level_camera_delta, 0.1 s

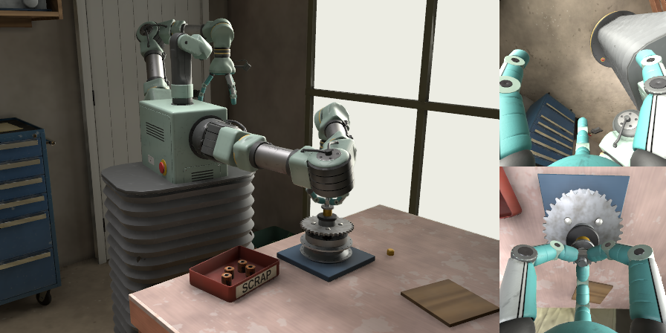R 218 465 1331, -1 100 0, 98 1 20, 14, tips 0 -15 132, 13 7 132, -13 7 132. L -100 238 1856, 0 100 0, 51 0 -86, 142, tips 0 82 147, 71 -41 147, -71 -41 147. Base. Camera 636, 0 26 97, 100 0 0

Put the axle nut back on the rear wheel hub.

R500504500500500500486t500508495i488494492m513493491 L500500500 B500500500
